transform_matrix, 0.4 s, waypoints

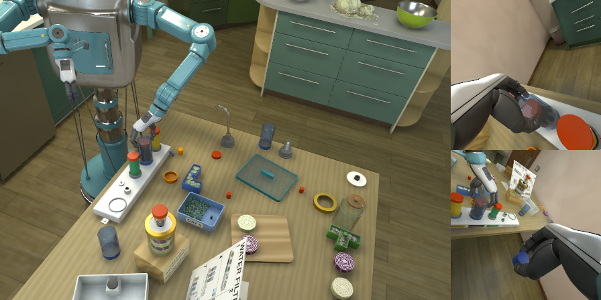R 375 12 279, 0 0 -100, 96 28 0, 23, tips 15 25 124, 21 63 125, 4 63 125. L 472 291 150, 0 1 -100, -62 79 0, 51, tips 14 -14 124, 21 -81 125, 3 -80 125. Base. Camera 1531 534 1146, -72 6 -69, -1 100 9
right matrix: -0.275 0.961 -0.002 0.375 0.961 0.275 -0.001 0.012 0.000 -0.002 -1.000 0.279; gripper: 0.023; thumb: 0.015 0.025 0.124; index: 0.021 0.063 0.125; middle: 0.004 0.063 0.125
left matrix: -0.788 -0.616 0.000 0.472 -0.616 0.788 0.007 0.291 -0.004 0.005 -1.000 0.150; gripper: 0.051; thumb: 0.014 -0.014 0.124; index: 0.021 -0.081 0.125; middle: 0.003 -0.080 0.125
base: 0.000 0.000 0.000

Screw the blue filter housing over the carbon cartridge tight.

right matrix: -0.275 0.961 -0.001 0.376 0.961 0.275 0.000 0.012 0.000 -0.001 -1.000 0.280; gripper: 0.007; thumb: 0.017 0.040 0.120; index: 0.021 0.052 0.121; middle: 0.004 0.059 0.124
left matrix: -0.999 0.038 0.000 0.470 0.038 0.999 0.001 0.289 0.000 0.001 -1.000 0.150; gripper: 0.036; thumb: 0.019 -0.041 0.119; index: 0.021 -0.062 0.122; middle: 0.004 -0.071 0.124
